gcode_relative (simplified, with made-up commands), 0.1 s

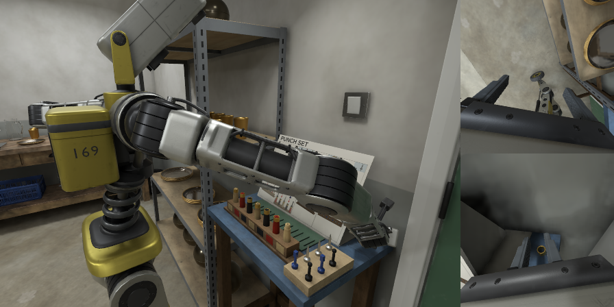R 649 -358 44, 85 29 -44, 32 -95 0, 28. L 119 471 144, 0 0 -100, 78 -62 0, 110. Base. Camera -79 -628 482, 54 80 -28, 83 -56 -2

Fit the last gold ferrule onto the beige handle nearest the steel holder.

T1 G91 G1 X-0.1 Y0.1 Z-2.7
